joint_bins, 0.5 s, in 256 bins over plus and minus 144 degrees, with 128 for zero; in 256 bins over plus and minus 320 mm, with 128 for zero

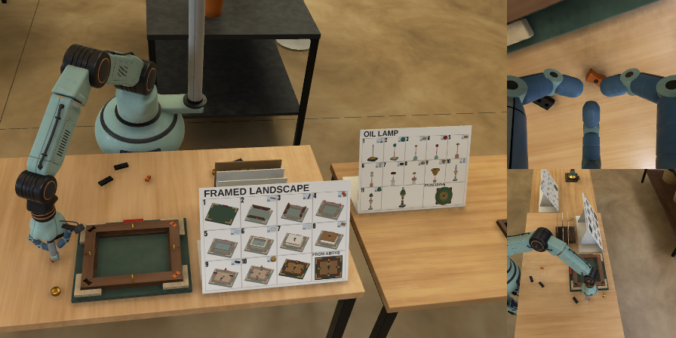R joints 23 42 77 4 53 23, 534 -236 37, 0 0 -100, 67 -75 0, 20, tips 0 -18 132, 16 9 133, -16 9 132. Torso joints 266. Base. Camera 1520 69 1221, -72 18 -67, 17 98 8

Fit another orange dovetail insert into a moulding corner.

128 130 128 128 127 128 36 128 128 128 128 128 128 128 128 128 128 128 128 128
